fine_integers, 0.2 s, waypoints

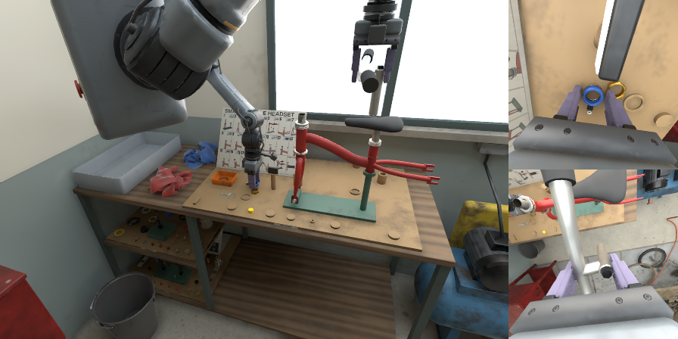R 515 -240 539, 0 0 -100, 64 -77 0, 61. L 420 201 35, -1 0 -100, -77 -64 1, 45. Base. Camera -79 -694 698, 42 75 -50, 85 -52 -6
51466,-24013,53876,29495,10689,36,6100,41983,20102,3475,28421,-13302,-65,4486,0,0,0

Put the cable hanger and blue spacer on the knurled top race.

51542,-23949,54072,29557,10675,4,5100,42087,20274,3275,28460,-13253,-39,0,13,17,-1
